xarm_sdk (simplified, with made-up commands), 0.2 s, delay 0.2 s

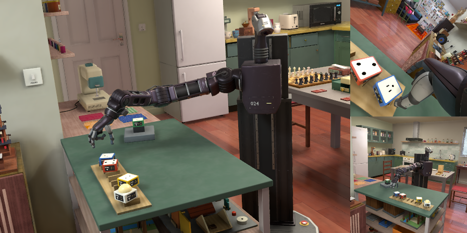R 478 -627 109, 5 0 -100, 61 -79 3, 40, tips 13 1 105, 18 79 105, 5 28 68, -11 79 102, -17 32 45. Base. Camera 2017 115 667, -93 -26 -27, -24 97 -8
arm.set_servo_cartesian([478.4, -627.5, 109.0, 178.2, -1.9, 37.5])
arm.set_gripper_position(426)
arm.move_thumb(12.8, 0.5, 104.7)
arm.move_index(17.9, 78.8, 105.3)
arm.move_middle(5.3, 28.3, 68.2)
arm.move_ring(-10.5, 79.1, 101.8)
arm.move_little(-17.4, 31.8, 45.5)
base.move(0.0, 0.0, 0.0)

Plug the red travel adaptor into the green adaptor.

arm.set_servo_cartesian([549.3, -576.6, 98.5, 179.7, -2.8, 20.0])
arm.set_gripper_position(428)
arm.move_thumb(12.5, 1.0, 104.5)
arm.move_middle(5.4, 28.4, 68.3)
arm.move_ring(-10.2, 79.8, 101.9)
arm.move_little(-17.0, 31.1, 46.2)
base.move(0.1, 0.2, 0.0)
